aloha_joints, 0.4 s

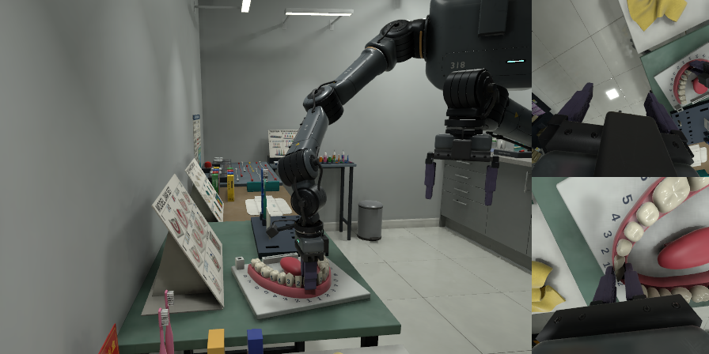R joints 47 32 -71 47 -60 -20 -35, 505 -336 55, -1 1 -100, -79 -62 0, 20. L joints 23 -10 -37 91 15 -115 24, 462 -33 299, 0 0 -100, 0 -100 0, 94. Torso joints 679. Base. Camera 1256 -13 467, -85 -50 -18, -51 86 -1
[0.395, -0.170, -0.651, 1.583, 0.260, -2.011, 0.426, 1.00, 0.813, 0.561, -1.234, 0.827, -1.052, -0.355, -0.608, 0.21, 0.679, 0.000, 0.000, 0.000]

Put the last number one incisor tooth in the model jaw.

[0.396, -0.171, -0.651, 1.582, 0.260, -2.011, 0.427, 1.00, 0.815, 0.576, -1.229, 0.857, -1.067, -0.363, -0.592, 0.29, 0.679, 0.000, 0.000, 0.000]
